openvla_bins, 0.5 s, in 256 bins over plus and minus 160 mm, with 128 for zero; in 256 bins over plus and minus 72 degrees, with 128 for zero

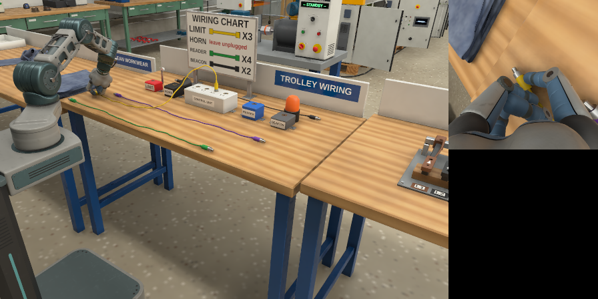R -653 -296 1866, -43 51 75, 55 80 -22, 0, tips 0 21 129, 14 0 156, 0 -19 96, -16 0 157. Base. Camera 1468, 0 -89 -46

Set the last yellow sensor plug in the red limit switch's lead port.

128 114 120 128 128 128 0 128 128 128 128 128 128 128 128 128 128 128 128 128 128 128
